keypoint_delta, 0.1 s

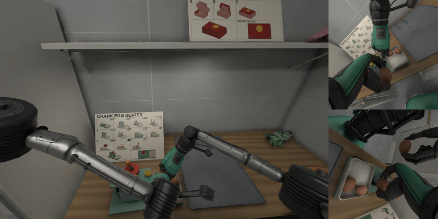R 7 521 390, -41 84 35, -37 19 -91, 38, tips 15 18 125, 24 69 125, 6 73 125, -10 43 56, -22 42 51. L -3 467 245, 0 100 0, 13 0 -99, 49, tips 14 -13 124, 24 -78 126, 7 -77 125, -10 -43 56, -22 -42 51. Base. Head 0 28. Camera 1533, 0 47 88, 100 0 0

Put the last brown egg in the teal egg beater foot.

R487540496494505484505497512t500511498i499497499m500493498r500500500l500500500 L500500500499500515502500485t502487499i499505500m500506499r500501500l500500500 B500500500
